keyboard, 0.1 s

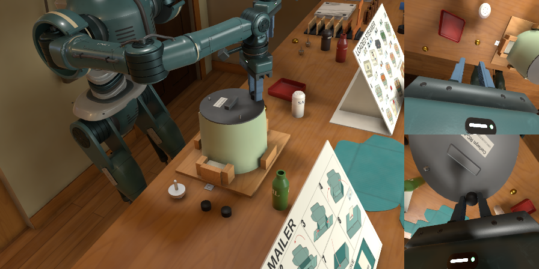R 96 567 933, 0 100 1, -32 -1 95, 26. L 164 506 1183, -1 100 1, -50 1 -86, 30. Base. Camera 761, -6 60 80, 100 10 0

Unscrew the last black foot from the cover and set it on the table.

R> r1 x26
